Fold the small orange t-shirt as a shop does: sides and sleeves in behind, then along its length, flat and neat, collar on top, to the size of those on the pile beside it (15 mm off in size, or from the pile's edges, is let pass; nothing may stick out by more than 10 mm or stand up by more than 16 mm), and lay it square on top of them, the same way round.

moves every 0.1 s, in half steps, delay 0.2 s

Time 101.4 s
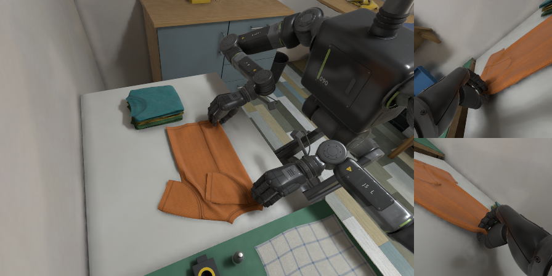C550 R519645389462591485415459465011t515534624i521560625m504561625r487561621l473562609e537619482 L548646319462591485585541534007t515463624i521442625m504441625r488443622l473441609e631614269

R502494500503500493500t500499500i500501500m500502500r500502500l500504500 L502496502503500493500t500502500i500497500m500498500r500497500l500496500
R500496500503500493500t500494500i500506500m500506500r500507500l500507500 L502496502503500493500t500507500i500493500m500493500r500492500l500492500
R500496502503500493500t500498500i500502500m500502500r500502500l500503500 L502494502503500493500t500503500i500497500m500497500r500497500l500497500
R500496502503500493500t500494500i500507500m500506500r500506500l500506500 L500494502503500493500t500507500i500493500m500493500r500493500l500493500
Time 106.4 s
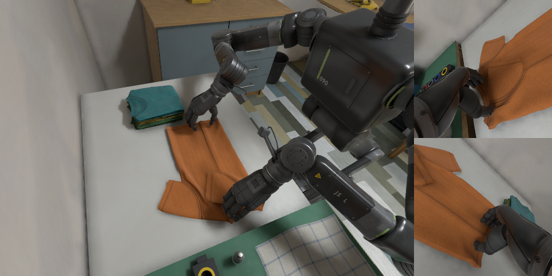C550 R506644384504600502408505462049t514515624i521579625m503579625r487579622l472581610e525609471 L533644312504600501591496541064t514492624i521414625m504414625r487413622l472411609e613607270

R502510500 L502510502
R500508500 L502506502
R502504502t501498500i500502500m501502500r500502500l500502500 Lt501502500i500498500m500498500r500498500l500499500
L502500502
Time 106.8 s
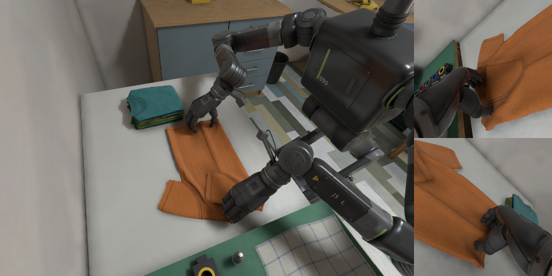C550 R506646384504600502407505462049t514515624i521579625m503579625r487579622l472581610e526610471 L533647312504600501591496541064t514492624i521414625m504414625r487413622l472411609e614608270

R505500503t500497500i500504500m500504500r500503500l500503500 L504500501t500504500i500497500m500497500r500497500l500498499
R505500503t500498500m500504500 L505500503i500497500m500497500
R507500503t500497500i500505500m500505500r500503500l500502500 L505500503t500504500i500496500m501495500r500497500l500497499
R507500503m500505500 L507500503i500496500m501496501
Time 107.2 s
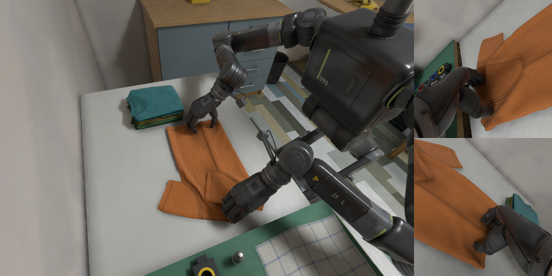C550 R506647384504600502407505462053t515513624i521581625m504580625r487581621l472584610e526610471 L533647312503600501591497541067t515494624i521412625m504412625r487411622l472410609e614608270

R505500503500500502500t500496500i500505500m500505500r500503500l500503500 Lt500503500i500495500m500495501r500497500l500494498
R505500503t500497500m500504501 L505500503m500496501
Rt500496500i499505500m500505501r500503500l501502500 L505500503t500504500i500497500m500495500r500497500l500497499
R504500501l501501500 L507500503t500503500i500499500m500495500
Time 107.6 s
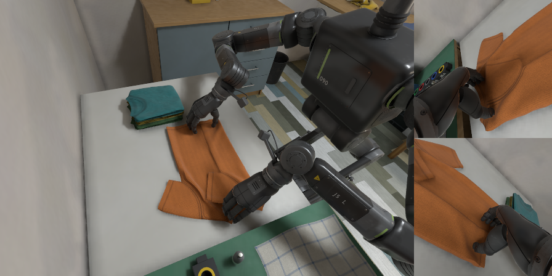C550 R507647384504600502407504462060t515510624i521585625m504585625r487584621l472587610e527610471 L534647312503600501591497541075t515497624i521407625m504408625r487408622l472407608e615608270

R505500503t500496500i500504500m500506500r500503500l500502499e499494504 Lt500504500i500499500m500494500r500497500l500498499
R507500503i500503500l500502499 L504500501t500502500i500499500l500498499
Rt500495500i500504500m500506500r500503500l500504499 L505500503500500500500t500503500i500498500m500494500r500497500l500497499
R505500503t500497500 L507500503i500498500
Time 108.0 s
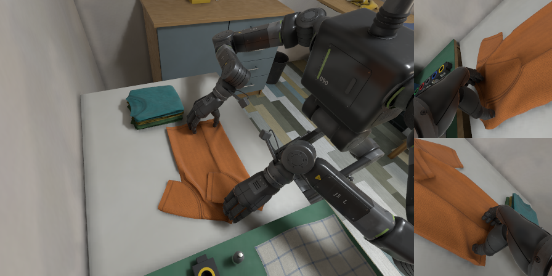C550 R508647384503600502407503462068t515507624i520590625m504589625r487588621l473589609e527610472 L535647313503600501591497541082t515501624i521404625m504404625r487405622l472404607e615608270

R505500503t500496500i500503500m501506501r500503500l499506498 L507500503t500503500i500497500m499495500r500497500l500496498
R507500503498500500500t500498500 Ll500498499
Rt500497500i500502500m500505500r500503500l500504499 L504500501t500503500i500498500m499496500r500496500l500498499
R505500503i501500500m500504500l500502499 L506500501
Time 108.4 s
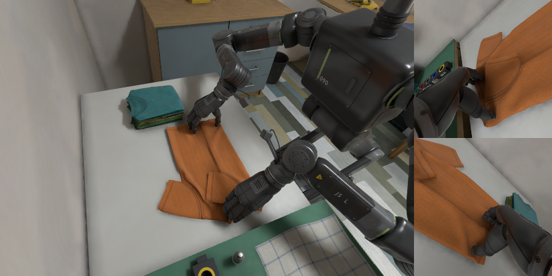C550 R509647385503600502407503462076t515503624i521594625m504593625r487591621l473591608e527610472 L536647313503600501591497541090t515504624i521401625m504399625r487402622l472401605e615608270

R505500503t500497500i501500500m500505500r500503500l500503499 L507500503t500503500i500497500m500496500r500497500l500498499
R507500503m500504500 L507500503i500498500
hold
Rm500501500
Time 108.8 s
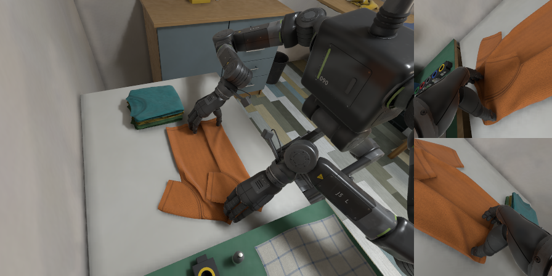C550 R509647385503600501407503462082t515500624i521595625m504597625r487594622l473594608e527610473 L536647313503600501591497541096t515508624i521398625m504395625r487398622l472399604e616608270

L502500500500500500500m500501500
Ri499500500m500499500
Lm500502500
R502498500m500498500 L502498502m500503500
R502492500500500500500 L502488502500500500500m500503501
R502484502m500497501 L502478502500500502500m500503501
R502476502498500502500 L500468500499500504500
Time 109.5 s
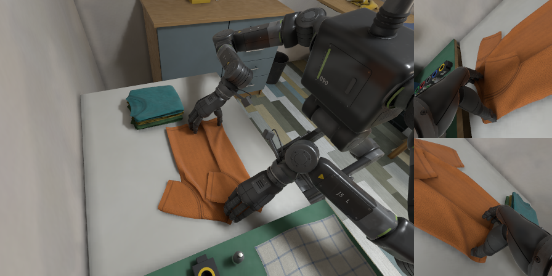C550 R510647385503600501407503462084t515498624i521595625m504598625r487595621l472596607e527610473 L537647314502600501591498541096t515509624i521397625m504395625r487397622l472398604e616608270

R500472502499500504500m500499500 L500466500
R500472500 L498468502498500502500
R500472500498500502500t500501500i500499500r500499500l500499500 L496470501t500498500i500503500m500502499r500502500l500501501
R500474498m500499500r501500500l500501500 L490472500t500496501i500503501m500500499
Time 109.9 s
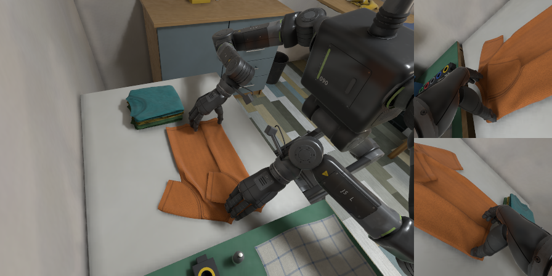C550 R510643385501600501407501462082t515498624i521595625m504595626r487595621l472596607e526609473 L537642313501600500591499541096t515509624i521397625m504398626r487397622l472398604e616607269

R496476499t500503500i500497500m500497500r500498500l500499500 L482472502t500490502i500505501m500502500r500506500l500504502
R489478496t500504500m500498500 L472474502500502500500t500496500i500505500m500505500r500503500l500502501
R480478494t500502500m500498500r500498500l500498501 L462474502500504500500t500498500i500501500m500502500r500504500l500504502e467486507
R473478489t500501500r500496500 L451476502t500495500i500501500m500503500r500504500e459486510
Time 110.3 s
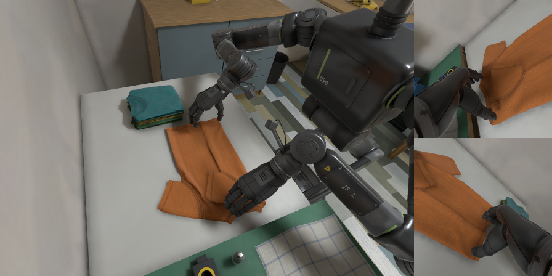C550 R509639385500600500407500462080t515500624i521594625m504594625r488595621l473594608e525607472 L535637313500600500591500541090t515504625i521400626m504399625r487400622l472400605e613605269

R469478488t500506500i500496500m500498500r500493500l499498501 L445478503500502500500t500499499i500502499m500504500l500501501
R465480487t500502500i500497500m500498500r500498500 L442482504500502500500t500494499i500509499m500510500r500507500l500504502
R460480486t500504500i500495500m500495500r500495500l500495501 L442484504t500492499i500509499m500512500l500506502
R460486486t500504500i500495500m500495500r500495500l500496500 L444490504500502502500t500499500i500501500m500501500r500505500l500506502
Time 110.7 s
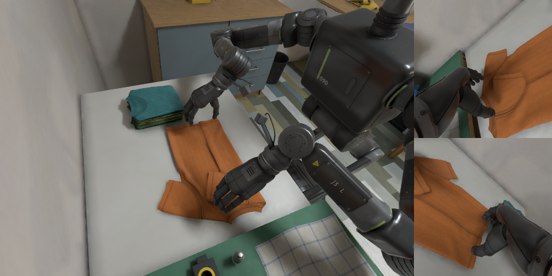C550 R504635383500600500407500462074t515503624i521591625m504592625r488590621l473591609e524605470 L526633314501600500592499539080t515499625i521405626m504404625r487405622l472404607e605603271

R460488486i501495500m500495500l500497500e491486486 L447492501t500493500i500503500m500502500r500507500l500507501
R462494485t500504500i501495500m500495500r500496500l500498499 L449496500t500498500i500504500m500503500r500501500l500504501
R465496487t500504500i500495500m500495500r500496500l500497500 L451498500t500496500r500504500l500505500
R467500488t500504500i500496500m500495500 L451500502t500496500i500505500m500505500r500505500
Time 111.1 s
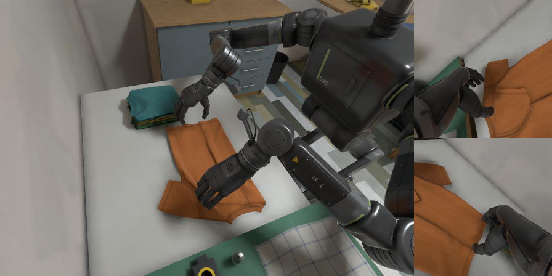C550 R496632380500600500407500462063t515508624i521585625m504587625r488584621l472585609e522603467 L514631314500600501593499538069t515494624i521411625m504411625r487413622l472412609e597602276

R467498488t500504500i500496500m500495500r500497500l500497500 L453500501t500496500i500505500m500505500r500505500l500504500
R469500488t500501500i500499500m499500500l500498500 L455502501t500496500i500505500m500505500r500504500
R471500488t500506500i500496500m500499500r500498500l500498500 L457502499i500502500m500501500r500503500l500502500
R473504489t500499500i499500500 L457504499t500492500i500504500m500502500
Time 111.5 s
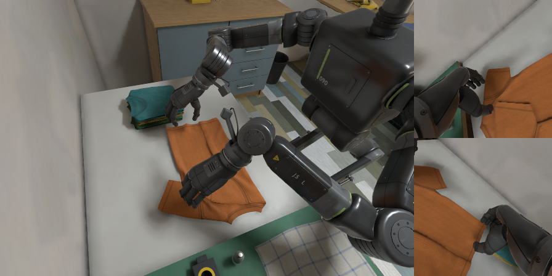C550 R489632378500600500407500462052t515513624i521580625m504581625r488580621l472582609e521602464 L504631315500600501593499538056t515488624i521418625m504417625r487418622l472417609e591602280

R474504491t500505500i500497500m500497500r500498500l500499500 L459504498t500497500i500502500m500503500l500501500
R474504491t500501500i500499500 L461508500t500497500i500503500m500502500e475492519
R476504491t500503500i500498500m500499500l500499500 L465508499t500501500i500501500m500502500r500501500
R478506490t500500499i500499500m500498500 L467508499t500501500
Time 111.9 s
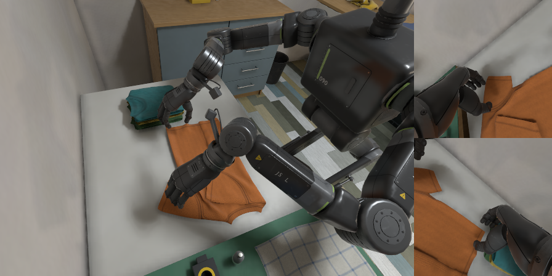C550 R483633375500600500407500462048t515515625i521578625m504579625r488578622l472580609e520602461 L495632314501600500593499538046t515482624i521422625m504421625r487421622l472419609e585601285

R480506492t500500499i501500500 L471508498
R482506493t500499500i500501500 L473508499
R485506495 L477508499
L488504500
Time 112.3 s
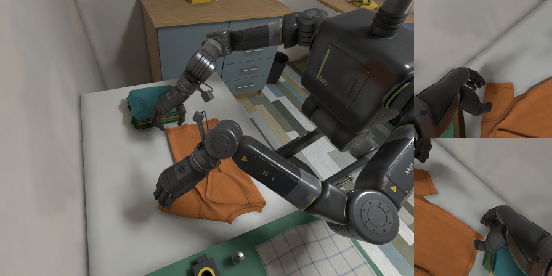C550 R478635373500600500407500462044t515518624i521576625m504577625r488577622l472579609e520602458 L488634314500600500593499538046t515483624i521423625m504423625r487422622l472420609e581600288

hold
R502496500
hold
L502498500
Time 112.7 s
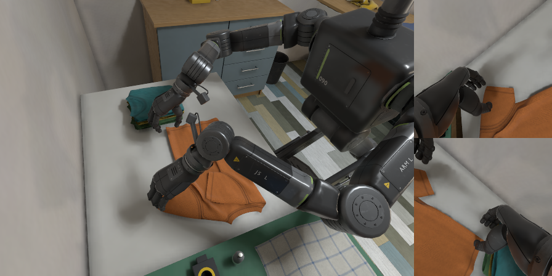C550 R476636373500600500407500462045t515517624i521577625m504576625r488577622l472579609e520603457 L484636314500600500593500538046t515484624i521423625m504423625r487422622l472420609e579600291

hold
Rt500502500i500498500m500499500r500498500l500498500
R502500500t500505500 L502500502
R502504500t500502500m500499500 L502502502
R500510502t500505500i500497500m500498500 L502508500
R500514502502500498500t500499500i500499500m500499500 L502512500
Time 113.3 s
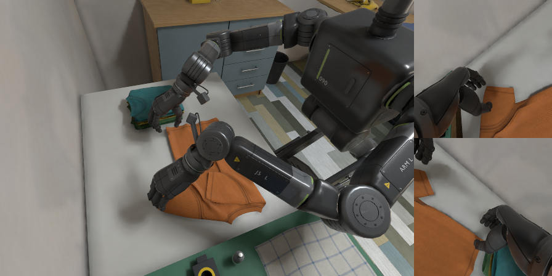C550 R475636373500600500407500462042t515519624i521575625m504576625r488576622l472578609e520603457 L484636314500600500593500538046t515484624i521423625m504423625r487422622l472420609e579600291

R501518504i500501500 L502518500
R502520502502500498500 L502520500
R500524502i500501500 L502522500498500502500
R500524502502500498500e502504500 L502524502
